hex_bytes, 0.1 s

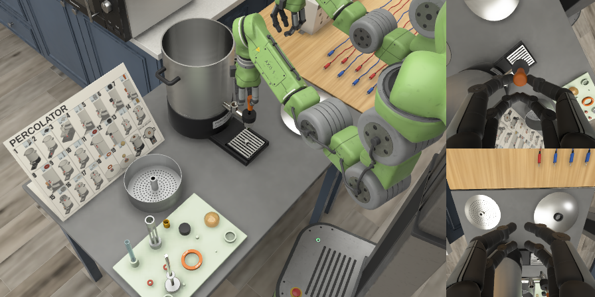R 217 986 1217, 0 100 0, 75 0 -67, 12, tips 19 -14 146, 18 14 147, -18 14 147, -18 -14 146. L 74 1009 921, 0 100 0, 14 0 -99, 16, tips 18 15 145, 18 -17 146, -18 -5 146, -18 4 146. Base. Camera 1256, 1 81 59, 100 -1 0

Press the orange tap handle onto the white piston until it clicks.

800800800800800800E808008008008008008008008008008008008007FC8038187EF7FE800FCE800800800800800800800800800800800800800800800
